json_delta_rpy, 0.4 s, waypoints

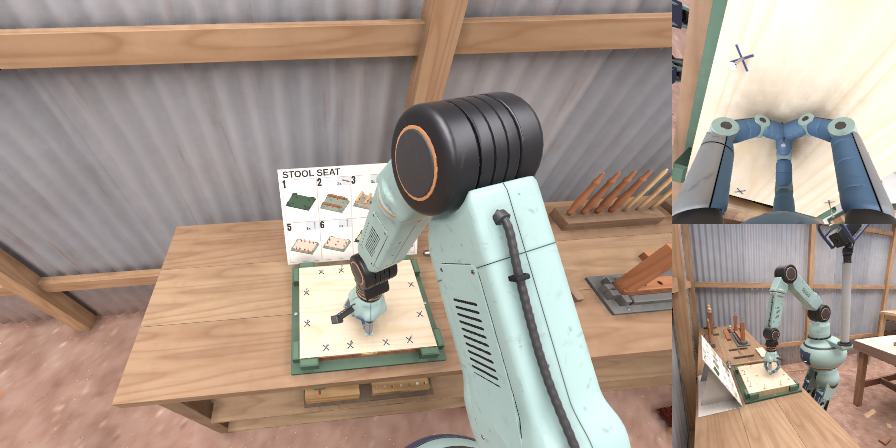R 369 100 819, 0 0 -100, 100 0 0, 0, tips 0 -6 130, 6 3 130, -5 3 130. Base. Head -5 48. Camera 47 203 1564, 67 -6 -74, -9 -100 0

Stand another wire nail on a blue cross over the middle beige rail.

{"arm": {"position": {"x": 0.0, "y": 0.0, "z": -2.9}, "rotation": {"roll": 0.0, "pitch": 0.1, "yaw": 0.0}, "grip": 0.11, "thumb": {"thumb_x": 0.0, "thumb_y": 16.0, "thumb_z": -12.9}, "index": {"index_x": -21.8, "index_y": -12.6, "index_z": -22.6}, "middle": {"middle_x": 21.9, "middle_y": -12.8, "middle_z": -22.2}}, "base": {"forward": -0.1, "left": -0.1, "turn_left": 0.0}}
